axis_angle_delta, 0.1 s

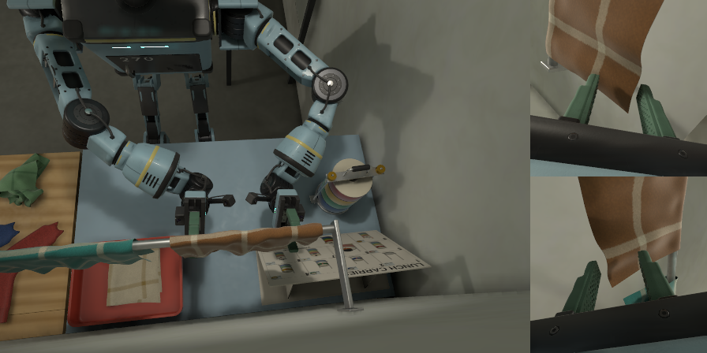R 696 100 371, 79 -1 61, -61 10 79, 45. L 704 323 355, 79 2 61, 61 -11 -78, 45. Base. Camera 831 164 1106, -35 14 -93, 12 99 10

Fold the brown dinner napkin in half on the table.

right position: 0.2 0.1 0.2; rotation: -0.49 0.66 0.57 0.2
left position: 0.3 0.1 0.1; rotation: 0.10 0.89 0.45 0.1
